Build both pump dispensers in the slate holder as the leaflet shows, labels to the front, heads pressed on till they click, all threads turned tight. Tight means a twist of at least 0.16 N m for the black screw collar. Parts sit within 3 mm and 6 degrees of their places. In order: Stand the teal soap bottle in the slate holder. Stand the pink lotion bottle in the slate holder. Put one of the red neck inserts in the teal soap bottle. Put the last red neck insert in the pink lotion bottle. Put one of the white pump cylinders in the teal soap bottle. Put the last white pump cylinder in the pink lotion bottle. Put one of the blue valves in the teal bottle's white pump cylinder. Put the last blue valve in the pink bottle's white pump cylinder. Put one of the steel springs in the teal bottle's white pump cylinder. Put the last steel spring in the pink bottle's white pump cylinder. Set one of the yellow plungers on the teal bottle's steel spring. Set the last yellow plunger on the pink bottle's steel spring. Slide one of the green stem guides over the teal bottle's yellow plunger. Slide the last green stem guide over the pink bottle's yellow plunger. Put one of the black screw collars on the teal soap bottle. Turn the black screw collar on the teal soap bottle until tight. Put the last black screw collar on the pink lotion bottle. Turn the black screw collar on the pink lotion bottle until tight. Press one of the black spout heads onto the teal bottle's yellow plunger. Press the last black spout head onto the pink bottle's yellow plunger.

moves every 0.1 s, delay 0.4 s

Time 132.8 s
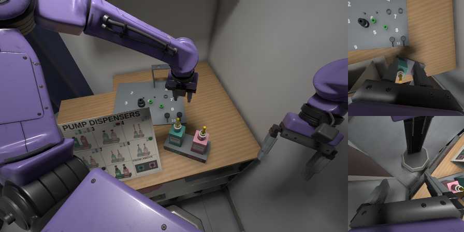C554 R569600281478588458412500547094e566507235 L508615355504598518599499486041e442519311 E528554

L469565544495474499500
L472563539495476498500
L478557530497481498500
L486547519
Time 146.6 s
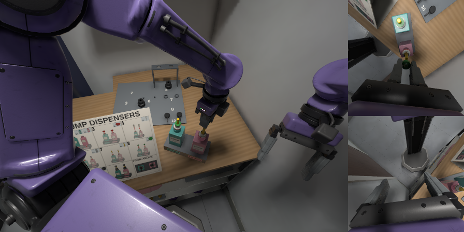C554 R569600281478588458412500547094e566507235 L529616324500600500567500574023e468512298 E528554

L500522500
L500520500
L500514500
hold
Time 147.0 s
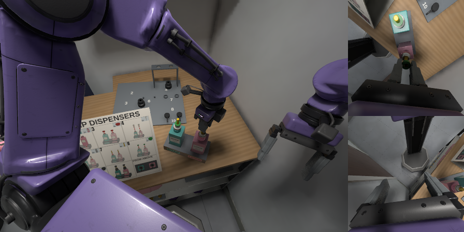C554 R569600281478588458412500547094e566507235 L529625325501600500567500574023e471515300 E528554

hold
hold
hold
hold
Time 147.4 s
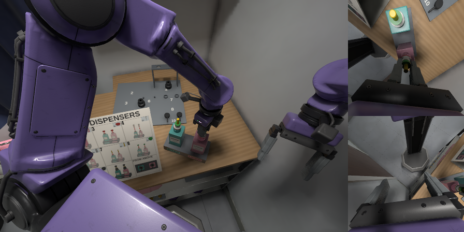C554 R569600281478588458412500547094e566507235 L529631325501600500567500574023e474517302 E528554

L500500500500500500512
hold
hold
hold
L500492500
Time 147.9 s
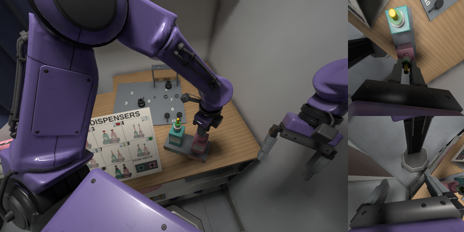C554 R569600281478588458412500547094e566507235 L529631325501600500567500574023e474517302 E528554

L500479500
L495473509500501500523
L487478525500502500500
L477492545500503500500
L469507562500504500500
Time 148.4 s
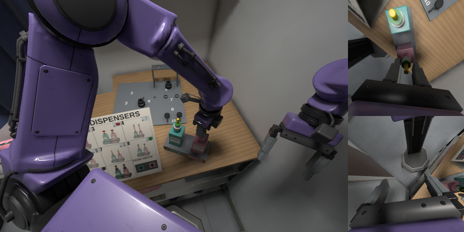C554 R569600281478588458412500547094e566507235 L529631325501600500567500574035e474517302 E528554

L464517572500505501500
L461522575500505501500
L459523575501505501500
L456523572501505500500
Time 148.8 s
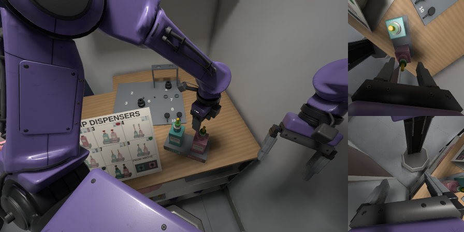C554 R569600281478588458412500547094e566507235 L526623332501600500569499573058e467515304 E528554

L450524568501506500500
L444525562501506500500
L436525555501506500500
L430525546501506500500
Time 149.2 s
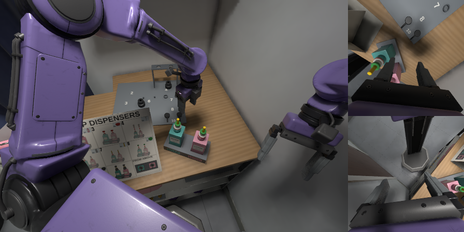C554 R569600281478588458412500547094e566507234 L514629356500600499573500569058e460524316 E528554

L425524537501507500500
L422524530501507500500
L424527525501507500500
L430532522501506501500
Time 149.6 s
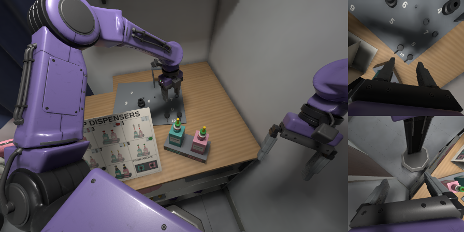C554 R569600281478588458412500547094e566507234 L493639380501600499578500563058e447538327 E528554

L446536516
L468536510
L487528504501501500500
L498516501
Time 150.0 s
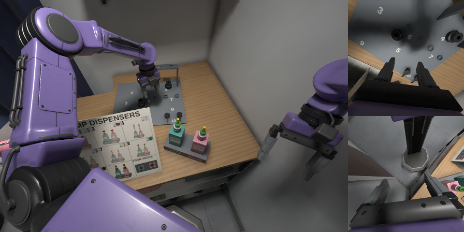C554 R569600281478588458412500547094e566507235 L470646390501600500582500557058e437544329 E528554

hold
hold
hold
hold
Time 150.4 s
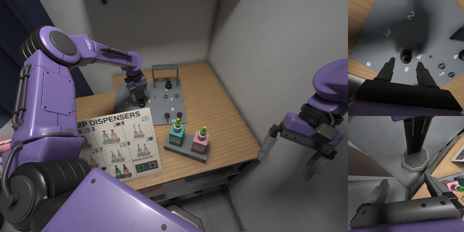C554 R569600281478588458412500547094e566507235 L456658394500600500584500554058e432553331 E528554

L500508500
L500516500
L500523500
L500525500
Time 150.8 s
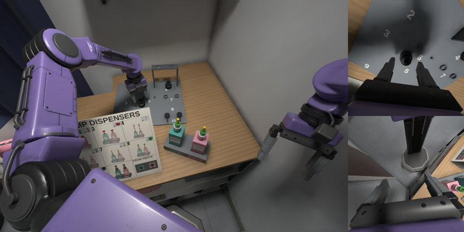C554 R569600281478588458412500547094e566507235 L456660394500600500584500554058e432554332 E528554

L500523500
L500520499
L500513500500500500500
hold
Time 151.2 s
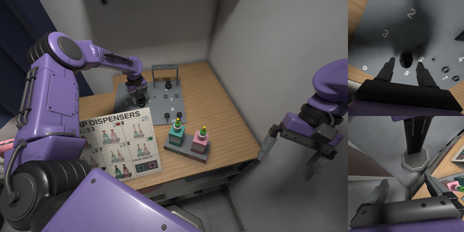C554 R569600281478588458412500547094e566507235 L456665394500600500584500554058e433558333 E528554

hold
L500500500500500500475
hold
hold
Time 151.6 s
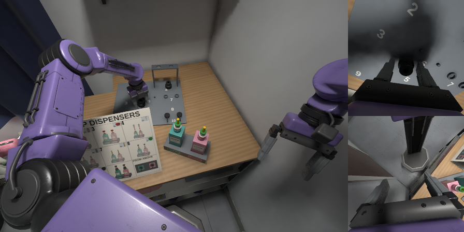C554 R569600281478588458412500547094e566507235 L456671394500600500584500554058e435562334 E528554

hold
hold
hold
L500486500500500500490
